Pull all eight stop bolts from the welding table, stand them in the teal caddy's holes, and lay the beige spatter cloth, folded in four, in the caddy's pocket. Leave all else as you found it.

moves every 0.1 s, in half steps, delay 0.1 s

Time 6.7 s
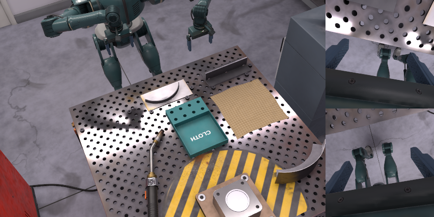C552 R434812587501600500409501458110e360770586 L534832607501600500409501459110e550787679

hold
B503501500
B510505500
B520510499
B530515499
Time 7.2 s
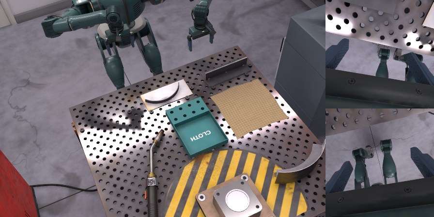C552 R436812585501600500409501458110e361770585 L535831606501600500409501459110e551787678

B539519499
B547522499
B553525498
B558528498
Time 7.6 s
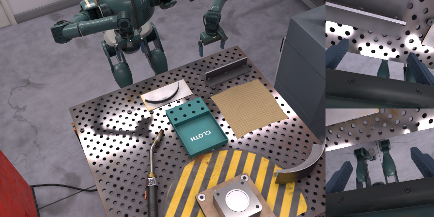C552 R450812573501600500409501459110e374770574 L550831593501600500409501459110e564787667

B561529498
B562530498
B561529498
B558528498
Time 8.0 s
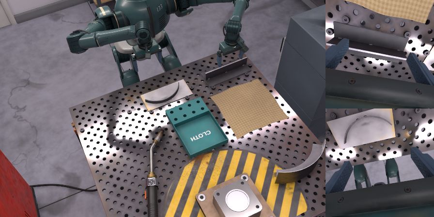C552 R472812554501600500409501459110e395770556 L572832573501600501409501459110e586787648

B554526498
B548523499
B541520499
B533516499
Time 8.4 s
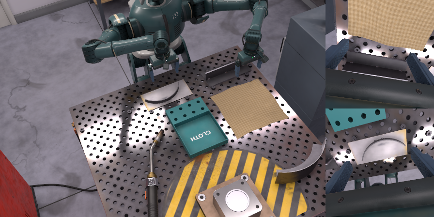C552 R492812536501600500408501460110e417770537 L592832555500600501408501460110e609787627

B524511499
B513506500
hold
hold
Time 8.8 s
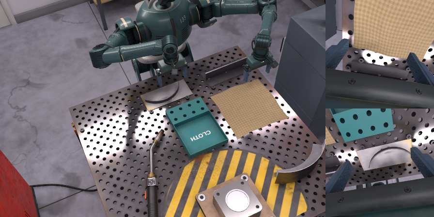C552 R497812532501600500408501460110e423770532 L597832550500600501408501460110e615787622

hold
hold
hold
hold
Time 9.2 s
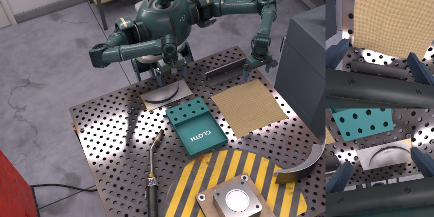C552 R497812532501600500408501460110e423770532 L597832551501600500408501460110e614787622

R506514508500500500460 L498510520500500500460
R515534515500500500460 L496522543500500500460
R525558528500500500460 L495536569500500500460
R533576536500500500460 L493546590499500502460
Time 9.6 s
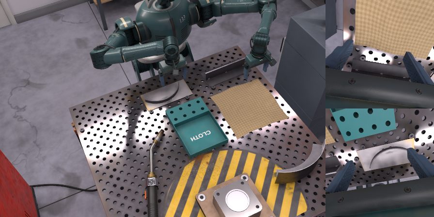C552 R499816534501600500408501460094e424771532 L597835557501600500408501460090e616788626

R538586542499500502460e542520485 L492550602499500502460
R540590542500500500460e549520487 L491554604499500502460
R540590542500498500463 L491564591501500502466
R537590539 L492572571
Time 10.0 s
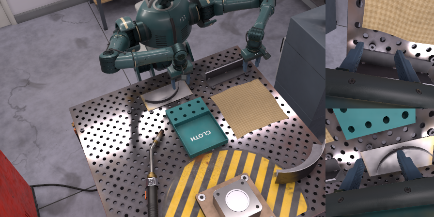C552 R507835543500600500408500460058e432775528 L595846578500600499408500460054e620795646

R531592532 L497568541
R523592523 L500556515
R511574513 L500534500
R503552505e511516497 L499518498
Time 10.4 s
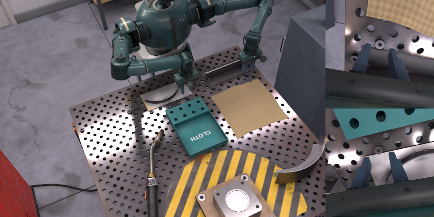C552 R513854549500600500409500459034e443784526 L594859585500600500408500460033e620800655

R500528500e504506499
R500514500
hold
hold
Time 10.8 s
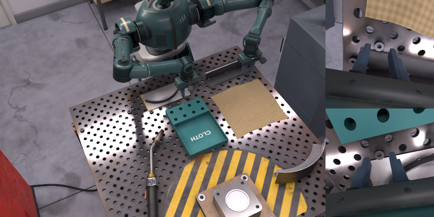C552 R513860549500600500409500460034e445786525 L594860585500600500408500460033e620801655

hold
R500518500 L502518501500498500500
R501534498 L502534501
R501536498 L502536501
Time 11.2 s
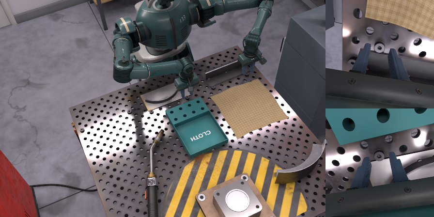C552 R513862549500600500409500460034e445787525 L595863585500600500409500459033e620801655

R500526500 L500526500
R499514502 L500514500498500499500
R500504500
hold
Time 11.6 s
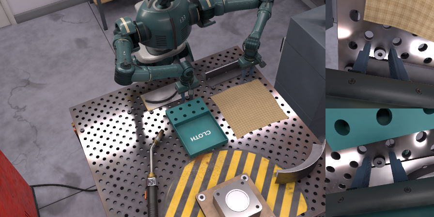C552 R513867549500600500409500460034e446790525 L595867585500600500409500459033e620803654

R500500500500500500482 L500500500500500500482
hold
hold
L500500500
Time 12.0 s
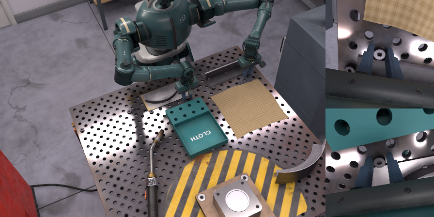C552 R514867549500600500409500460022e446790525 L595867585500600500409500459021e620803654

hold
L500500500500500500493
R500500500500500500493
L500500500500500500504
R500500500500500500504
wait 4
R500472500
R501446498
R500440500
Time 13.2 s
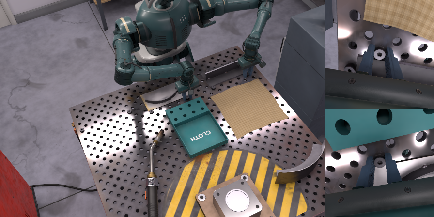C552 R514863549500600500409500460021e445788525 L595867585500600500409500459021e620803654

R499446496
R497440472
R493436444
R490454416
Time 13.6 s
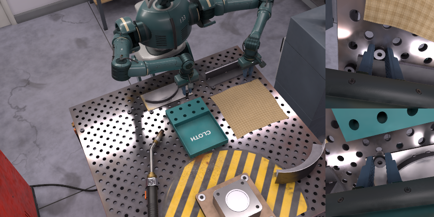C552 R513852547500600500409500459021e443784526 L595867585500600500409500459021e620803654

R487480399e471498500
R486494388
R487496392
R491510423
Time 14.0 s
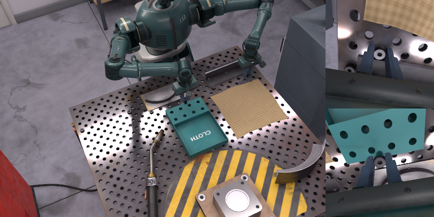C552 R511846527500600501409501459021e436783526 L595867585500600500409500459021e620802654

R496520457
R499522483
R500514494
hold
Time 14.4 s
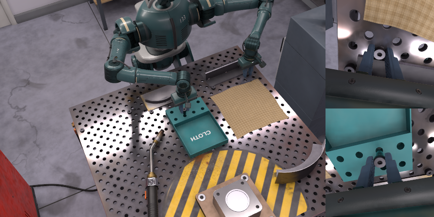C552 R509849515500600500409500459021e435786525 L595867585500600500409500459021e620803654

hold
hold
hold
R501504502
R501508504
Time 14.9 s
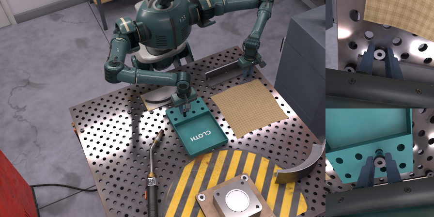C552 R509850515500600500409500459021e435787525 L595867585500600500409500459021e620803654

R501512504
R499512502
R500512500
R500508500
